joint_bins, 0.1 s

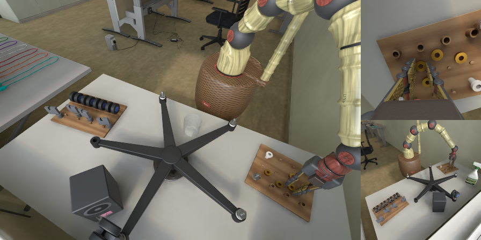R joints -60 34 29 74 0 43 63, 362 572 35, 0 0 -100, -6 -100 0, 25. Torso joints 184. Base. Camera 851 361 679, -48 -41 -78, -70 71 6

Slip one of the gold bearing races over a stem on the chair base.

128 125 127 129 128 131 128 0 128 128 128 128
